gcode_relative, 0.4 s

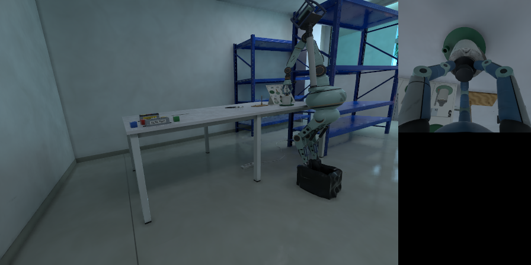R 239 124 899, 0 0 -100, 38 92 -1, 41, tips 0 -29 146, 25 15 147, -25 14 146. Base. Camera -1088 1964 947, 88 -43 -22, -45 -89 -7

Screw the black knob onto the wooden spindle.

G91 G1 X0.0 Y0.0 Z0.0 A0.7 B0.4 C47.6 S41.3
